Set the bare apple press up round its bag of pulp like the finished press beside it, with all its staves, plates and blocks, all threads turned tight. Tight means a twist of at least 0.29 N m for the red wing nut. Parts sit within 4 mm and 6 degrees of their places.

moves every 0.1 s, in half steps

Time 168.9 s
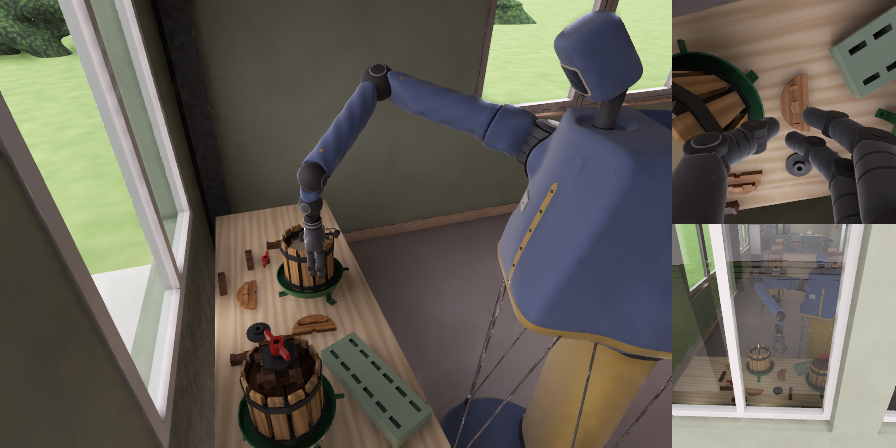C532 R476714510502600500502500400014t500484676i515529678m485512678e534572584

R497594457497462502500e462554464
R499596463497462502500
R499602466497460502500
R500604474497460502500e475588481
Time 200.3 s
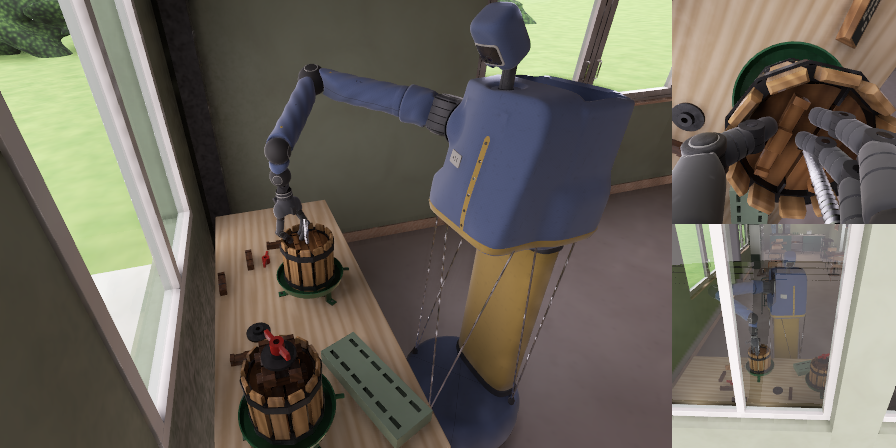C532 R451708558509600500579493561026t500482677i515536678m485524679e475581652

Rt500498499
Rt500494498
R502494499t500493499
R502478499t500497501
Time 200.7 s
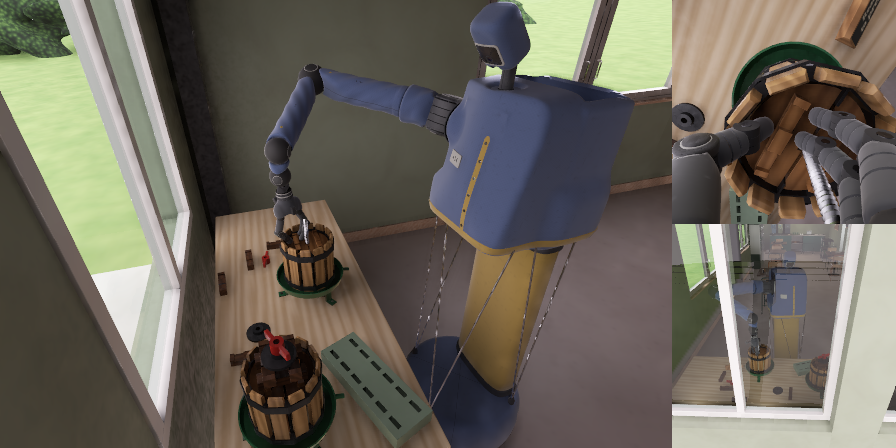C532 R451708558509600500579493561031t500476675i515536678m485524679e475581652

R503460498t500501501
R503448498e508474504
R502450499m500501499
R502468499
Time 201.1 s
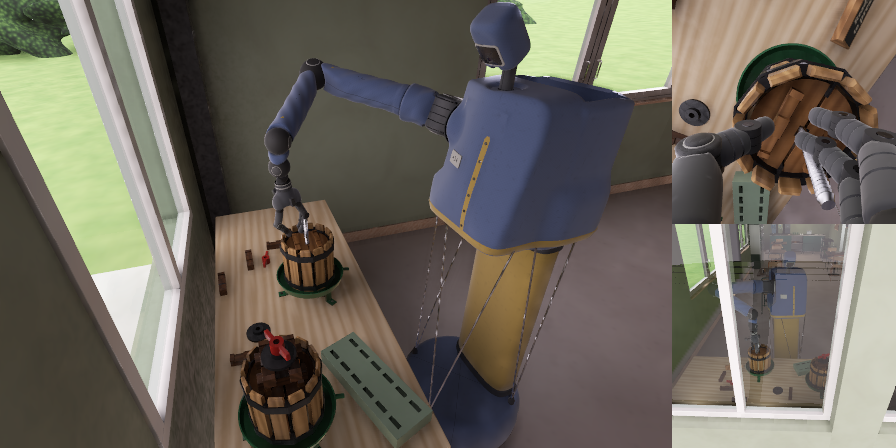C532 R451699558509600500579493561029t500478676i515536678m485524678e477576654

R503488498
hold
R502498499
hold
hold
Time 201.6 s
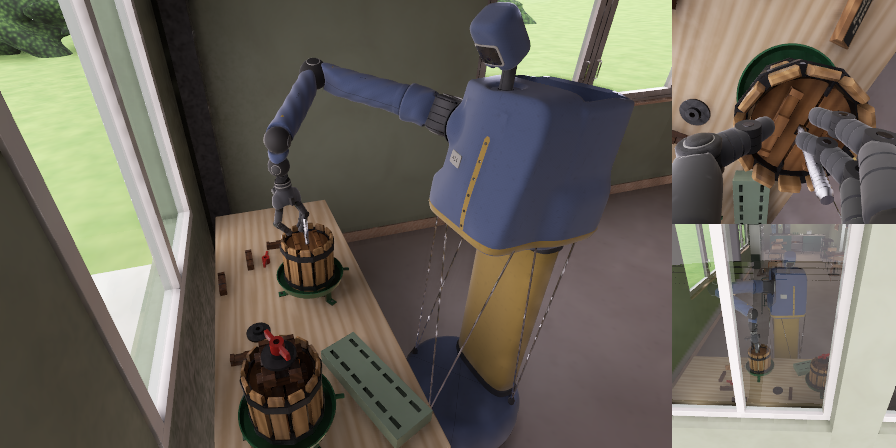C532 R451699558509600500579493561030t500478676i515536678m485525678e477576654

R503474498t500489500i500495499m500507500
R503448498
R503416498500496500500i500496500
R501400492500490500500e513448497
